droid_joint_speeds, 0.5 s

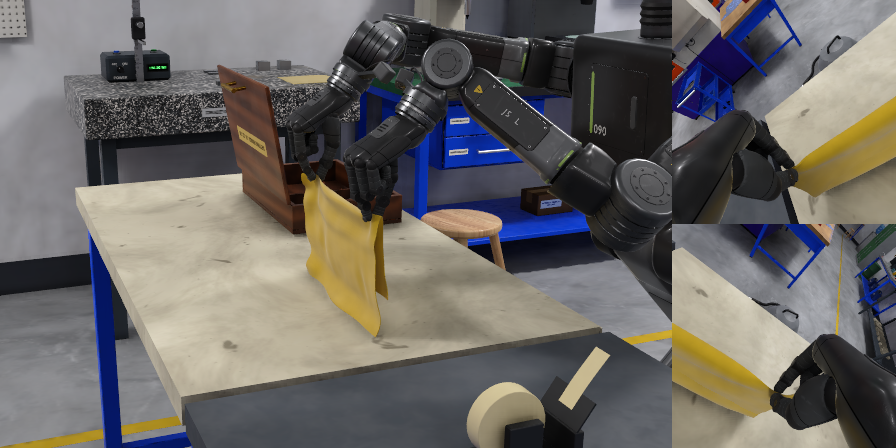R joints 103 26 -93 85 66 -74 64, 602 -85 180, 0 0 -100, 100 -1 0, 0, tips 16 36 123, 17 51 124, 6 45 63, -10 43 56, -22 42 51. L joints 71 25 -43 88 39 -96 37, 605 159 179, 0 0 -100, -100 1 0, 0, tips 16 -37 125, 17 -50 125, 6 -45 63, -10 -43 56, -22 -42 51. Torso joints 288. Base. Camera 1103 1321 535, -34 -90 -28, -93 36 0

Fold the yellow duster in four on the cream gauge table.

[-0.12, 0.18, -0.13, 0.57, -0.25, -0.03, 0.45, 1.00, 0.000, 0.000, 0.000, 0.000, 0.000, 0.000, 0.000, 0.000, 0.000, 0.000, 0.000, 0.000, 0.000, 0.000, 0.000, -0.40, 0.21, 0.00, 0.58, -0.08, -0.04, 0.25, 1.00, 0.000, 0.000, 0.000, 0.000, 0.000, 0.000, 0.000, 0.000, 0.000, 0.000, 0.000, 0.000, 0.000, 0.000, 0.000, 0.002, 0.000, 0.000, 0.000]
